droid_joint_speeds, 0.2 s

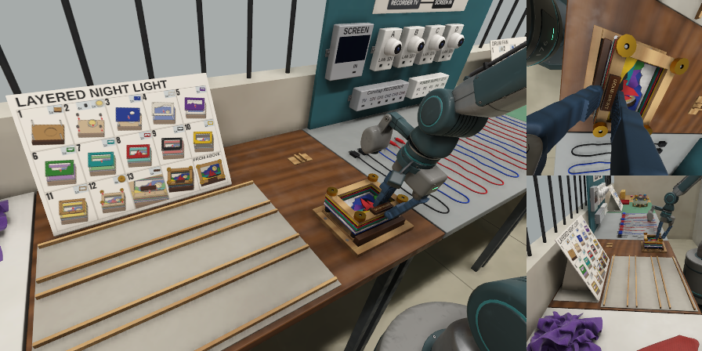R joints 2 -8 144 8 31 67, 357 6 77, 22 6 -97, 94 25 23, 20. Torso joints 30. Base. Camera -65 399 503, 78 -21 -59, -22 -97 5

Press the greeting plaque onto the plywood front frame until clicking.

[-0.14, -0.03, 0.03, -0.06, -0.01, 0.18, 0.78, 0.000, 0.000, 0.000, 0.00]
